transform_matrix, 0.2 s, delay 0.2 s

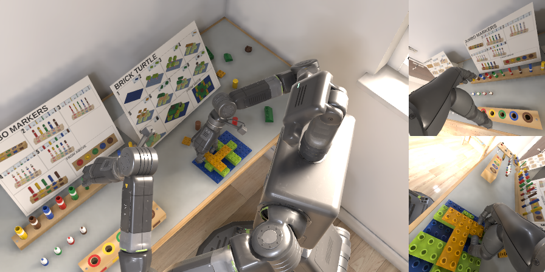R 292 -196 21, -6 0 -100, 43 90 -2, 15, tips 17 25 107, 18 66 107, 7 45 63, -10 43 56, -22 42 51. L 469 136 335, 0 0 -100, -100 0 0, 96, tips 15 12 123, 21 -106 124, 4 -106 125, -13 -107 122, -28 -104 102. Base. Camera 92 596 1455, 14 -51 -85, -95 -32 4
right matrix: -0.899 0.434 -0.056 0.292 0.435 0.901 0.000 -0.196 0.050 -0.025 -0.998 0.021; gripper: 0.015; thumb: 0.017 0.025 0.107; index: 0.018 0.066 0.107; middle: 0.007 0.045 0.063; ring: -0.010 0.043 0.056; little: -0.022 0.042 0.051
left matrix: 0.000 -1.000 -0.001 0.469 -1.000 0.000 0.000 0.136 0.000 0.001 -1.000 0.335; gripper: 0.096; thumb: 0.015 0.012 0.123; index: 0.021 -0.106 0.124; middle: 0.004 -0.106 0.125; ring: -0.013 -0.107 0.122; little: -0.028 -0.104 0.102
base: 0.000 0.000 0.000

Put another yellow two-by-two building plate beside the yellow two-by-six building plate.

right matrix: -0.899 0.434 -0.055 0.293 0.435 0.901 0.001 -0.196 0.050 -0.023 -0.998 0.022; gripper: 0.001; thumb: 0.017 0.028 0.106; index: 0.018 0.062 0.106; little: -0.021 0.042 0.051
left matrix: 0.000 -1.000 -0.002 0.470 -1.000 0.000 -0.001 0.136 0.001 0.002 -1.000 0.335
